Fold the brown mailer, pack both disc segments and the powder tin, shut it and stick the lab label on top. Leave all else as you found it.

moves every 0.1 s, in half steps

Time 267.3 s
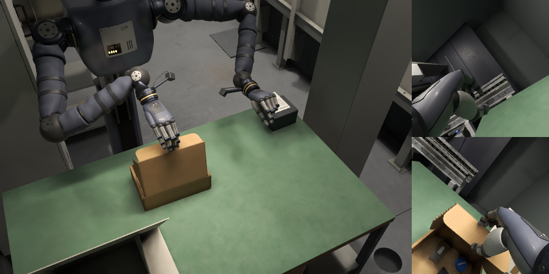C545 R468731471516596476553471420047t514523626i521582627m504588625r487596622l473596607e377720474 L553744506535559427475581553014t515474625i515433625m506457574r490460566l478461560e538701626

R499536504511500507500t501481498i500504499m500498500r500490500l500492503
R502544499514500510500t500472498i500513498m500506500r500499500l500499500
R504558493517500513500t500496499i501501499m500495501r500498500
R502568490527506517500t500502500i501499500m501493502r500498500l500499501
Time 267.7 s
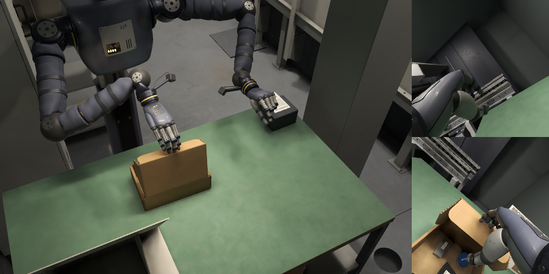C545 R468733472514597479553475419081t515500624i520592625m503601622r487592622l473593607e377722475 L552743507536558427475581553014t515474625i515433625m506457574r490460566l478461560e538701626

R500576492536512522500t500506501i501494501m501485504l500493502
R498566493529512516500t500506500i500494500m501485502r500496500
R493534504511508505500t500505500m500495501r500496500l500494501
R485524519493504496500i500496500m500497500r500496500e486512505
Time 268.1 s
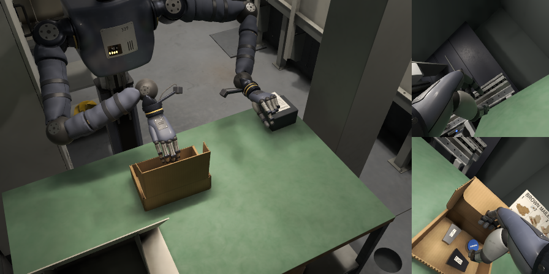C545 R466747473503600494547493412060t515509624i521584625m504583625r487586622l473585609e379726478 L553744505535559427474581553014t515474625i515433625m506457574r490460566l478461560e538702626

R486522523478502488500t500504500i500496500m500497500r500496500l500497500
R491524518475500485500t500504500i500498500m500499500r500496500
R494524515478498488500t501516498i500492499m500496499r500495500l500497500
R495524513480498489500t502530494i499484498m500491499
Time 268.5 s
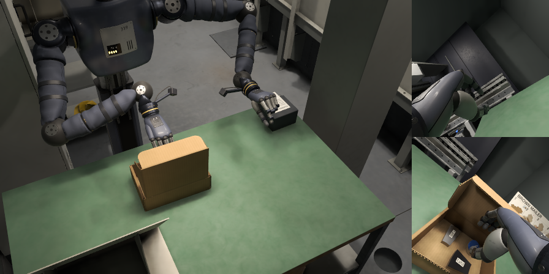C545 R465751476513596476546473416044t516519624i521578625m504579625r487581622l473582609e374730479 L553744505535559427474581553014t515474625i515433625m506457574r490460566l478461560e538701626

R494522515478496488500t503534491i499481497m500488498r500495500l499496500
R492524516476496488500t502527491i500483496m500489498
R492522515477498486500t498480505i501509502m500503502
R496514507486498490500m500507502
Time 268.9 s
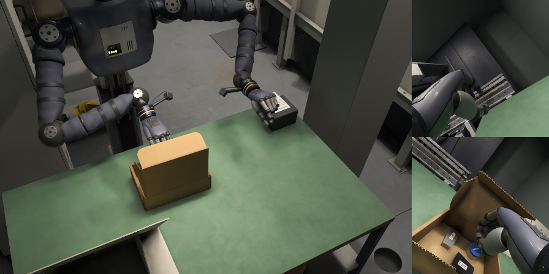C545 R463756479523589460544454423019t516536621i521568624m504572625r487577622l472579609e369734482 L553744506535559427475581553014t515474625i515433625m506457574r490460566l478461560e538701626

hold
hold
hold
R500500500
hold
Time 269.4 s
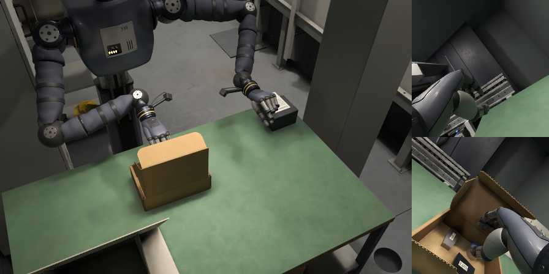C545 R464756479523589460544454423044t515517625i521576626m504576625r487577622l472579609e368735482 L553744506535559427474581553014t515474625i515433625m506457574r490460566l478461560e538701626

R497498503500498500500t500497500i500503500m500503500r500503500l500503500
R491488518500486500500t500489500i500511500m500511500r500511500l500511500e482486489
R483474533502474500500t500481500i500519500m500519500r500518500l501515498e468478481
R480458536503470503500t500475499i500523500m500524500r500524499l500517494e467472477
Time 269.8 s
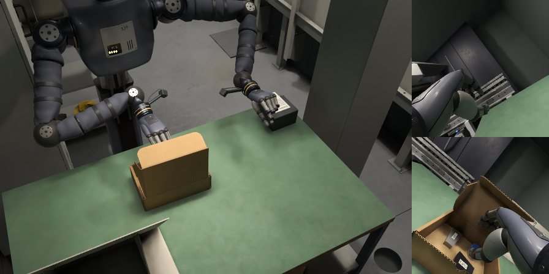C545 R463754482526589462550454427057t515511625i521583626m504583625r487584622l472587610e365732480 L553744506535559427474581553014t515474625i515433625m506457574r490460566l478461560e538701626

R485446527507472506500m500518500e475464475
R497432503512480511500i500508499r500510499l500508496e500450469
R509418482516490517500i500503499l499507497e524440465
R515412473520496520500l499506497e538436466
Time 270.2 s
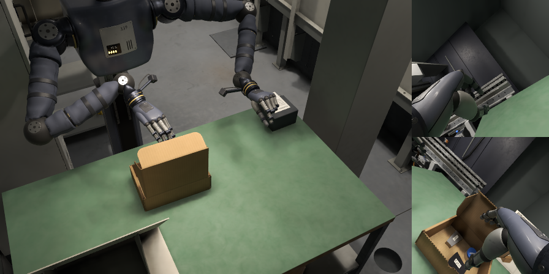C545 R461739485525594474566465433096t515490624i521603625m504604625r487605621l473600605e364722474 L553744506535559427475581553014t515474625i515433625m506457574r490460566l478461560e538701626

R516412471520498520500e542436472
R517416467520500520500e543436476
R519424459520502518500r500501500
R524450448517512515500
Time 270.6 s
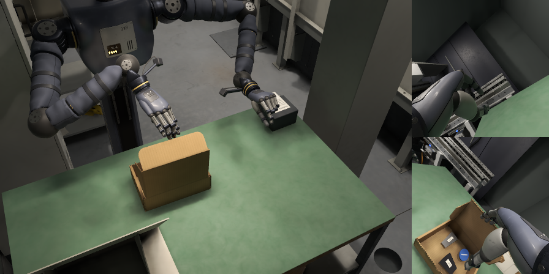C545 R464721478511599489570485430096t515489623i522604624m504604625r487604622l472603603e374708468 L553744506535559427474581553014t515474625i515433625m506457574r490460566l478461560e538702626

R529482437514524512500
R530500431510528509500
R527506437509528506500
R516506463503518503500
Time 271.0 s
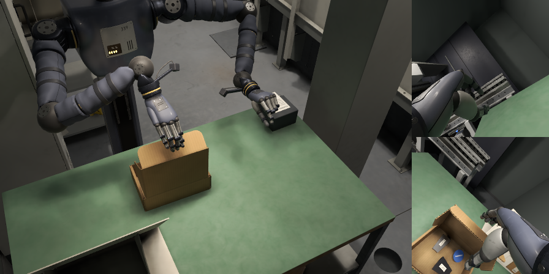C545 R470719464502600498555498417096t515489623i522604624m504604625r487605621l472603603e383703469 L553744506535559427474581553014t515474625i515433625m506457574r490460566l478461560e538702626

R505502489
hold
hold
R498522500500504500500
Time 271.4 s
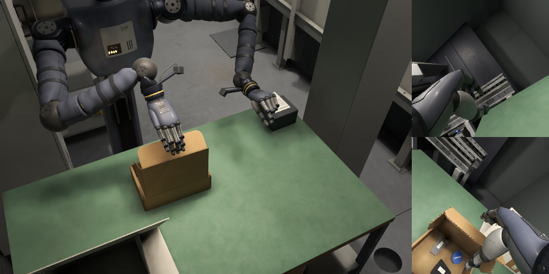C545 R471719462501600498553497415096t515489623i522604624m504604625r487605621l472603603e384703469 L553744506535559427475581553014t515474625i515433625m506457574r490460566l478461560e538701626

R500546500502508500500
R500554500502508500500
R500550502502508500500
R500550502502510500500e497518505
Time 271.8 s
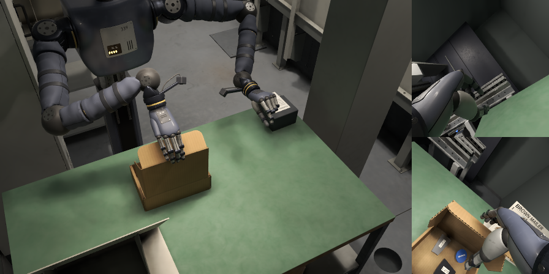C545 R471728462501600499549499413096t515489623i522604624m504604625r487605621l472603603e383709471 L553744506535559427474581553014t515474625i515433625m506457574r490460566l478461560e538702626

R499548504500508500500e497518505
R493528513500504502500
R488508524
R485500533502500500500
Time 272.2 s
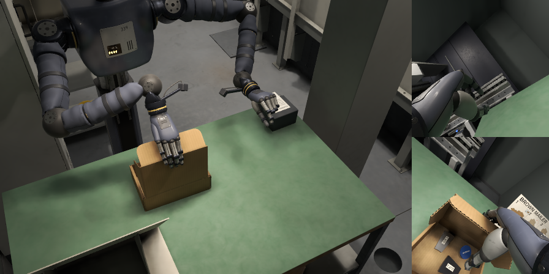C545 R469736465500600499545499410096t515489623i522605624m504604625r487605621l472603603e382712471 L553744506535559427474581553014t515474625i515433625m506457574r490460566l478461560e538702626

R484502539504500501500
R482502539503500503500i499499500
R484504539503500503500t500501500i499498501r500499500
R484508539506500501500
